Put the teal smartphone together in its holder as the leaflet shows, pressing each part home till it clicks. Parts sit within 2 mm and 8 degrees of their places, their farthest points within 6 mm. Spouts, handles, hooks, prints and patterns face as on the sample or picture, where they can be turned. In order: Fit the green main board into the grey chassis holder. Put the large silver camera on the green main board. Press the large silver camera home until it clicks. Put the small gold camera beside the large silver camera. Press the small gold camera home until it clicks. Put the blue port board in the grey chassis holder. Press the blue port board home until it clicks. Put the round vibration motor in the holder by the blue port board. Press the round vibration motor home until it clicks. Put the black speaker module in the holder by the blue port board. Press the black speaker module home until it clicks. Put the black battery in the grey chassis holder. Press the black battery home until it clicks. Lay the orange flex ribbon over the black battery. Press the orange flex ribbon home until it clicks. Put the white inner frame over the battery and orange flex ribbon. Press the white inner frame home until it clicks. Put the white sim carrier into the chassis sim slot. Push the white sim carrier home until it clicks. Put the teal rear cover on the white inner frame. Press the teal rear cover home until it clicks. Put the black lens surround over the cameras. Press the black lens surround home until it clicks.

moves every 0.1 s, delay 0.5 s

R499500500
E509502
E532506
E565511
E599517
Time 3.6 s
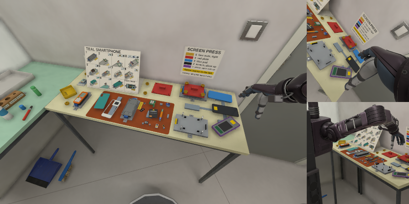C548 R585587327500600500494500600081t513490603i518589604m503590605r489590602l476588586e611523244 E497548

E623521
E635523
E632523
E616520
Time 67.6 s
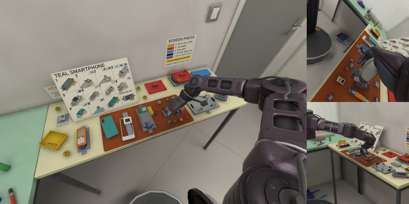C549 R526634346500600500407500464006t515525590i515552591m505537560r492534554l482533549e584562311 E480549

R500505497
R501511495
R502517495
R502519495
R500516497
R499511498
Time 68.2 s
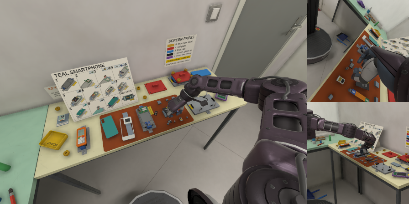C549 R526634346500600500407500464008t514525591i515554592m505536562r492534555l482533550e584562311 E480549

R499505499
hold
hold
Rt500505500i500495500
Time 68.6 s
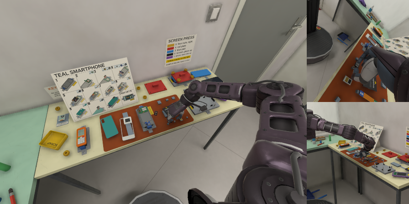C549 R527642344500600500407500464008t514525591i515554592m505536562r492534555l482533550e584565310 E480549

hold
Ri500495500
Ri501495500
Ri501495500
Rt500502500i501495500
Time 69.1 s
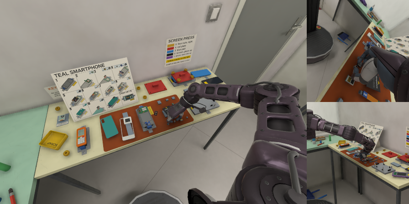C549 R527644344500600500407500464007t514525591i515554592m505536562r492534555l482533550e583567311 E480549

Rt500503500i500495499
Rt500499499i500499499
Rt500502498i500497498m500500499r500500499l500500499
Rm500500497r500500498l501500498
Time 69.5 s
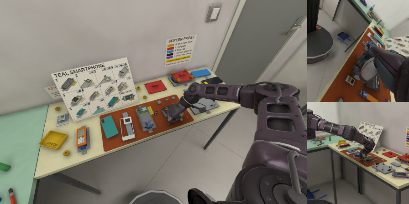C549 R527644344500600500407500464000t515530591i515548592m505536562r492534555l482533550e583567311 E480549

Rt501504499i501497499
Rt501503499m500500497r500500497l501500498
Rm500500498
Rt500503498m500500498l500501498
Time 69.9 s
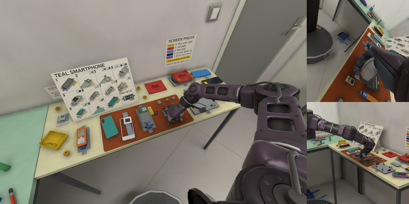C549 R527643344500600500407500464000t514530591i516545592m505536562r492534555l482533550e583567311 E480549

Rr500501499
hold
R500497499
R500492499
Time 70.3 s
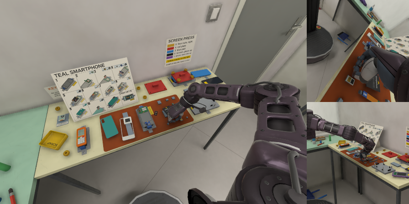C549 R527643344500600500407500464000t515530591i516545592m505537559r492534552l483533548e583567311 E480549

R499484499e503489500
R495480499e502488501
R481482496
R466487493
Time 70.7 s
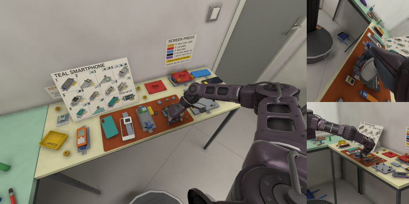C549 R527643344500600500407500464000t515530590i516545592m505537558r492534551l482534546e583567311 E480549

R455493491
R450498490
R450500490e471501518
R451500490500500500500e470499517
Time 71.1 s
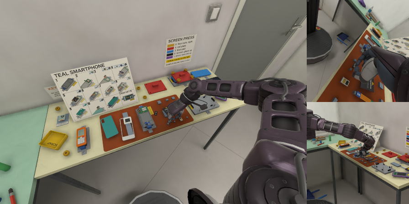C549 R525637344500600500407500464000t515530590i516545592m505537558r492534551l482534546e584563311 E480549

R455500490e470501515
R461501491e473502512
R473503494
R487506497
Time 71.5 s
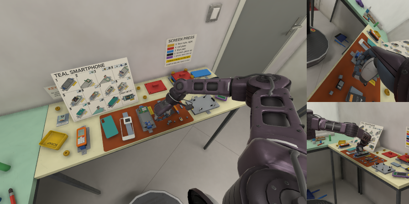C549 R507635341500600500407500464000t515530590i516545592m505537558r492534551l482534546e577563315 E480549

R496505498
hold
hold
hold
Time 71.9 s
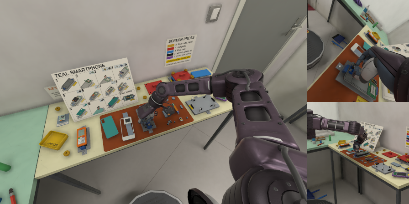C549 R490636337501600500407501464000t515530590i516545592m505537558r492534551l482534546e565563322 E480549

R499502499
R499505499
R500506500
R500505500
hold
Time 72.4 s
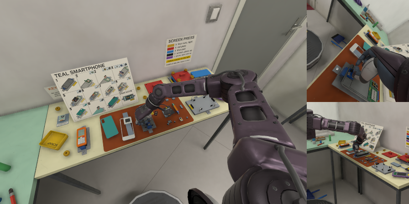C549 R488637337500600500407500464000t515530590i516545592m505537558r492534551l482534546e562564323 E480549

hold
Rt501502500
Rt500501500i500499500
Rt500499500i500501500
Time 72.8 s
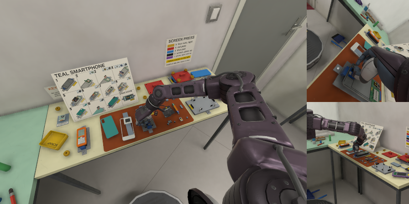C549 R488639337500600500407500464000t515529590i516545592m505537558r492534551l482534546e561566323 E480549

R499499499t500497500i500504500
R499497499t500494500i500506500
R500494499t499487501i498514500m500500502r500500502l500500501
R500492499t499492501m500500503l500499502
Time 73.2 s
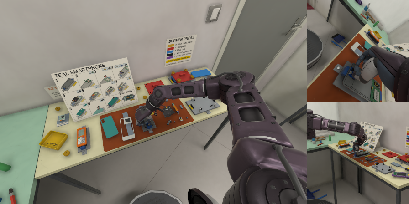C549 R488640337500600500407500464000t515529590i516545592m505537558r492534551l482534546e561566323 E480549

R500491499t500496500i498508499m500500504
R499494499r500500502l500499502
Rm500500502
Rr500500502l500500502
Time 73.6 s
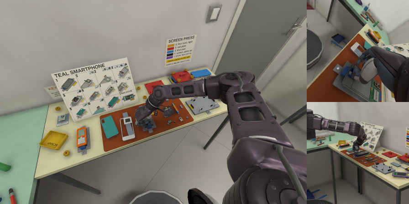C549 R488639337500600500407500464008t514523591i516551592m505536558r492534552l482534546e562565323 E480549

hold
hold
R505501502
R510503504
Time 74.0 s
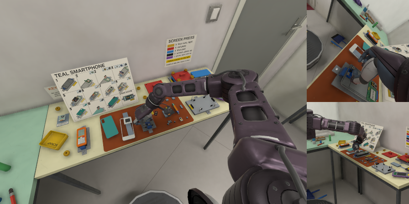C549 R488636337500600500407500464016t514519591i514559591m505536561r492534554l482533549e562564323 E480549

R511505505
R509507504
R505509502
R501510500
R499511499e496504501
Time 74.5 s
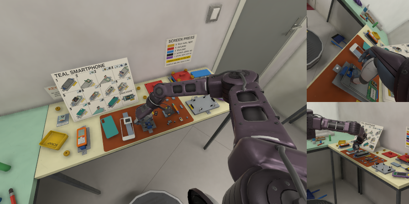C549 R489637337500600500407500464016t514520591i514559591m505536562r492534555l482533550e563564323 E480549

R500512499
R502512499i499502504
Ri499503505
hold
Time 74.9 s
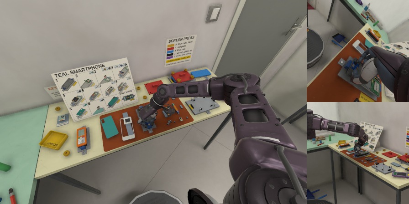C549 R492640339500600500407500464016t514520591i514559591m505536562r492534555l482533550e564567322 E480549

Ri499503506
R501510499t500499501i499503505
R501505500i499504505
R503499500t499498501i498505506
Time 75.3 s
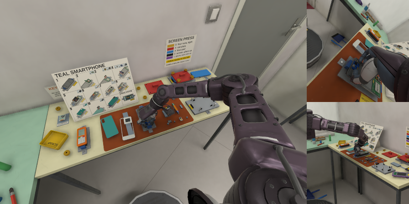C548 R491641340499600500407499464015t514520590i515558588m505536562r492534555l482533550e564567323 E480549

R513489503t499499501
R524483507i499506506
R537486511t500501500i500501501
R545494513i501498498e526494487
R546498513i501496496
R541500512500499500500
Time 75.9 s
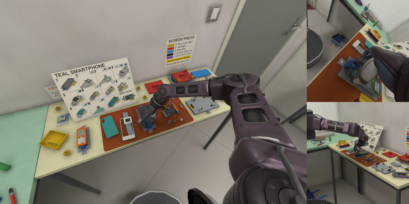C549 R493639339500600500407499464017t514518591i514560592m505536562r492534555l482533550e564566322 E480549

R528504508
R515507504
R505505501
R501502500
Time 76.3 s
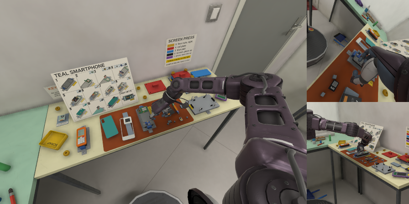C549 R511635345500600500407500464017t514519591i514561593m505536562r492534555l482533550e576563316 E480549

hold
hold
hold
hold
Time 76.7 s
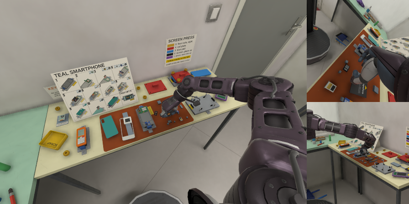C549 R519637348500600500407500463016t514519591i514560592m505536562r492534555l482533550e579564314 E480549

hold
R500505496
R502511494
R503518493500501500500
R502520493
R500517495
R500512497
R500506499
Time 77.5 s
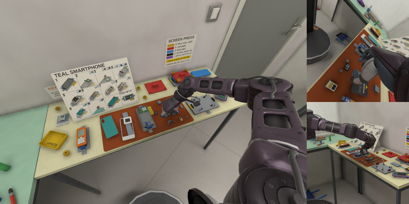C549 R520638347500600500407500463016t514519591i514560592m505536562r492534555l482533550e579566314 E480549

hold
hold
R500502499t501503500i500496501
hold
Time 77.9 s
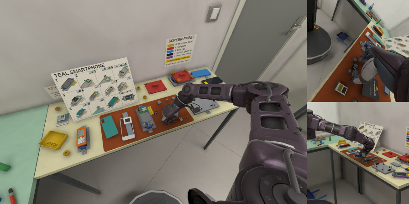C549 R521645345500600500407500464016t514519591i514560592m505536562r492534555l482533550e579569313 E480549

hold
Rt500503500i500496501
Ri500496501
Rt500503500i500496501
Rt500503500i500496501
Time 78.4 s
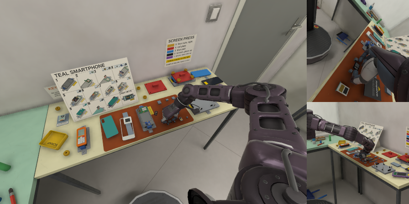C548 R521646345500600500407500464016t514519590i514559591m505536562r492534555l482533550e579569314 E480549

Rt500498500i500495501
Rt500501499i500498499l500500499
Rt500502499m500500498r500500498l501500498
Rt501505499i501498499m500500497
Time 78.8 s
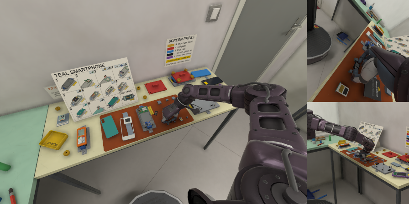C548 R521646345500600500407500464010t514523590i515555591m505536562r492534555l482533550e579569314 E480549

Ri500497500r500500497l501500498
Rt500503500m500500497l500500498
Rr500500498
hold
hold
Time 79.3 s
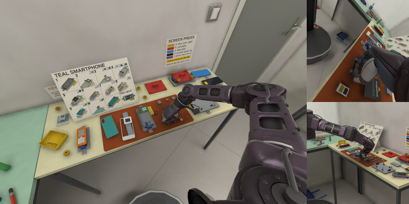C549 R521646345500600500407500464009t514523590i515553591m505536561r492534554l482533549e579569313 E480549

R500499499t501503499m500501499r500501498l500501499e499495502
R500494499e501493501
R499485500
R499477499500499500500
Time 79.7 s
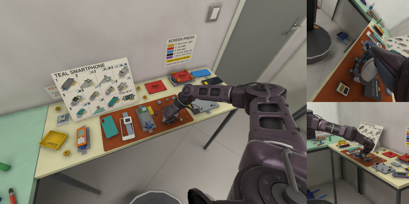C548 R521646345500600500407500464008t514524591i515553591m505536558r492534552l482533547e579569314 E480549

R495475498500491500500
R490478497500482500500
R485486497500474500500
R483494496500470499500
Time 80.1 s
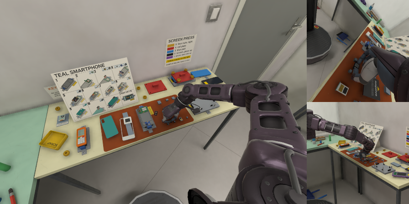C549 R521645345500600500407500464008t515524591i515553592m505537557r492535550l482534546e579568314 E480549

R482499495500468499500e468502517
R482500495500467500500e465497517
R482499495500467500500e461490517
R482499495500467500500e458487516
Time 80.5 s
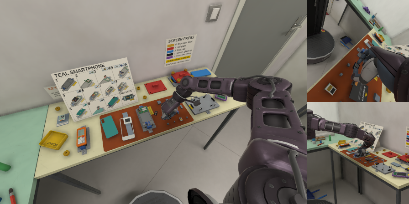C549 R518635344500600500414500449008t515524591i515553592m505537557r492535550l482534546e578564315 E480549

R483499495500468499500e458487513
R483500495500468499500e456485510
R483500495500467500500e452481508
R483499495500468500500e450479505
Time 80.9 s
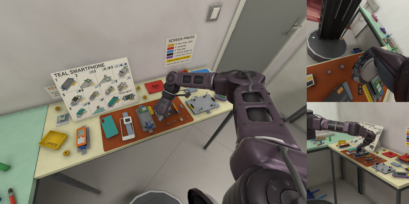C549 R510635342500600500452500412008t515524591i515553592m505537557r492535550l482534546e561563323 E480549

R485499496500471500500e455482501
R487501496500475500500
R491506497500483500500e475498498
R495509498500491500500
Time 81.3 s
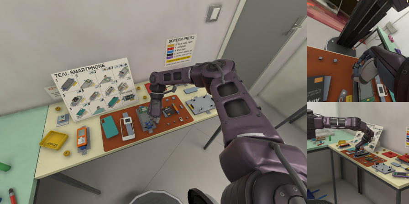C549 R504635341500600500492500400008t515524591i515553592m505537557r492535550l482534546e547559327 E480549

R497505499
hold
R499499498501500500500
hold
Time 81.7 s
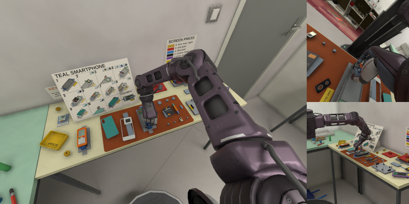C549 R498636339500600499531500405008t515524591i515553592m505537557r492535550l482534546e530553328 E480549

hold
Rt499502499i501496498
hold
R500500499
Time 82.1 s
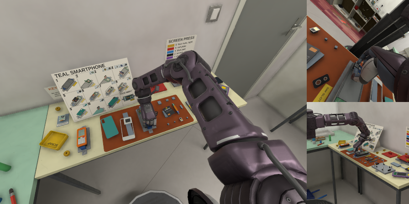C549 R497638339500600499536500407008t515524591i515553592m505537557r492535550l482534546e525554327 E480549

hold
hold
R499502499500501500500
R499504498500502500500
R499505498
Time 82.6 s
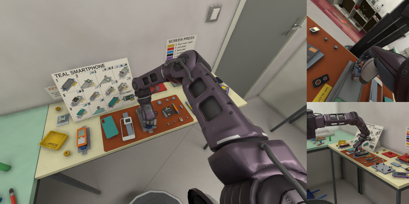C549 R497638339500600500536500407008t514524591i515552592m505537557r492535550l482534546e525553327 E480549

R500504499
hold
R500501499
hold
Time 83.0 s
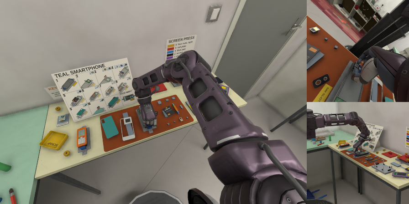C549 R497639339500600500535500406008t514524591i515552592m505537557r492535550l482534546e525554327 E480549

hold
Ri500498499
Rt500501500i500499500
Rt500499500i500501500
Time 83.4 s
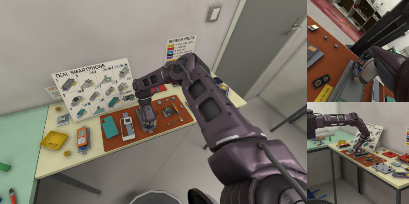C549 R497640339500600500534500406009t514524591i515552592m505537557r492535550l482534546e525555327 E480549

Rt500496500i500503500
Rt499494501i499506500
Rt500494500i499507500m500500503r500500502l500500501
Rt500498500m500499504l500499503
Ri500502500m500499504
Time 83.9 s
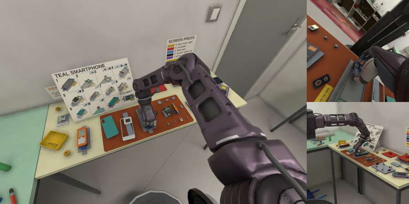C549 R497640339500600500534500406009t514524591i515553591m505537557r492535550l482534546e525555327 E480549

Rm500500503r499500502
R499498499m500500502l500500501
Rl500500501
R500496499r500500502
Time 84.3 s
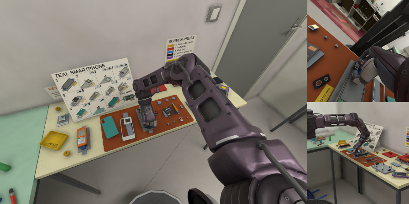C549 R497640339500600500534500406016t513518591i514558592m505537557r492535550l482534546e525556327 E480549

R500494499
R500492499l501500501
R499492499r500499501
R499494499
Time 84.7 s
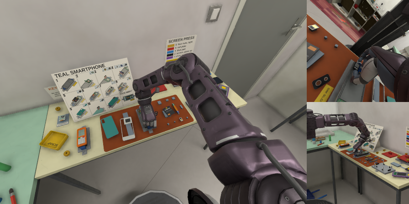C549 R497640339500600500534500406017t514518591i514560592m505537562r491535553l482533549e525555327 E480549

hold
hold
R500500499
hold
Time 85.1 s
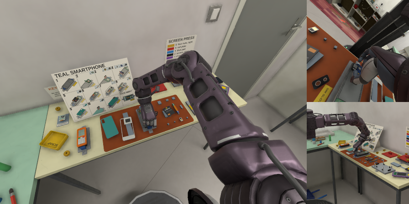C549 R497638339500600500534500406017t514519591i514560592m505536562r491535555l482533550e526554327 E480549

hold
R497501503
R495501508
R495502508e479497497
R497501504
R498501501
hold
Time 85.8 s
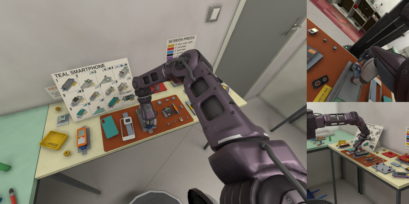C549 R497637339500600500534500406017t514519591i514560592m505536562r491534555l482533550e526553327 E480549

hold
hold
R500499499500507500500
R501499500499515499500
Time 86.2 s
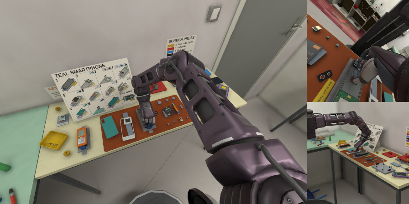C549 R496638342500600500534500406017t514519591i514560592m505536562r491534555l482533550e521553326 E480549

R502499501499518499500
R502500501498518500500
R502499501498517500500
R502499500498517500500e516506502
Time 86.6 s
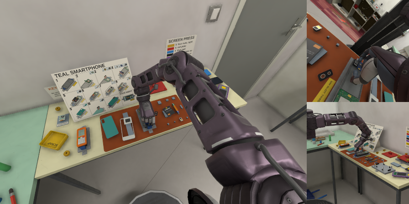C549 R496638342500600500534500406017t514519591i514560592m505536562r491534555l482533550e520553326 E480549

R501499500499517500500
R502500501499517500500e521508501
R502499501498518500500
R502500501498518501500e522509500
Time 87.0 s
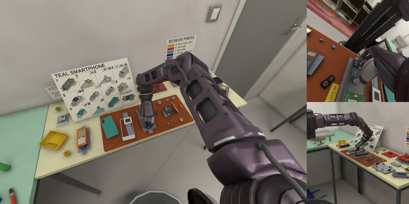C549 R497638343500600498511498401017t514519591i514560592m505536562r491534555l482533550e525555327 E480549

R502500500499517501500
R502500500499516501500e521506499
R501502500499510500500
R500505500e504511499
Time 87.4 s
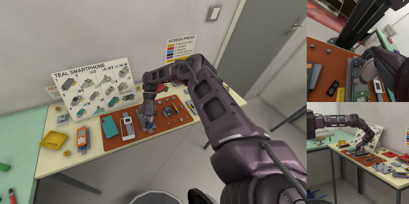C549 R497637343500600496487496401017t514519591i514560592m505536562r491534555l482533550e532557328 E480549

R499508499e500511499
R499510498e501512498
R500511499
R501513500i499501502
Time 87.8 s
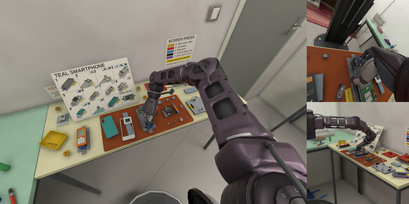C549 R498637344497600494462493408017t514519591i514560592m505536562r491534555l482533550e540559328 E480549

Ri499502504
hold
Ri498503507
hold
